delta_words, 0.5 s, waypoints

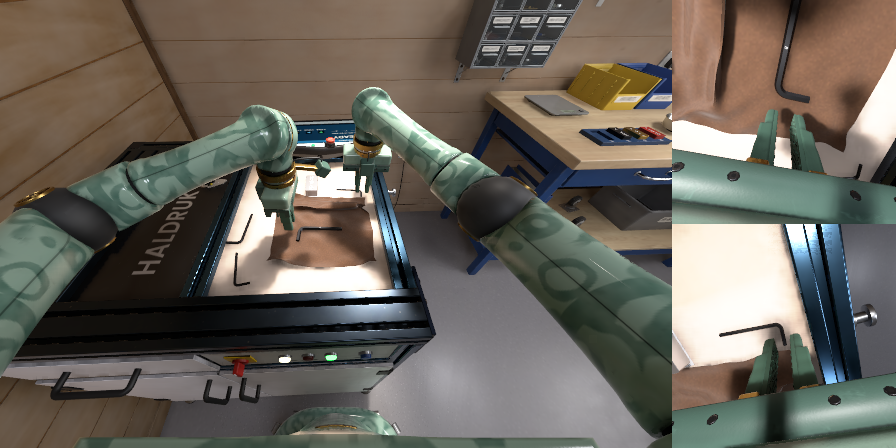R 72 397 483, -1 100 7, 100 1 -3, 15. L -108 383 344, 0 100 1, -3 1 -100, 15. Base. Head 0 49. Camera 1327, 0 75 66, 100 0 0

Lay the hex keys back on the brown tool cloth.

R down 9 away 2 tipnear 4 L left 132 down 5 near 29 tipaway 0 B500500500 E500500
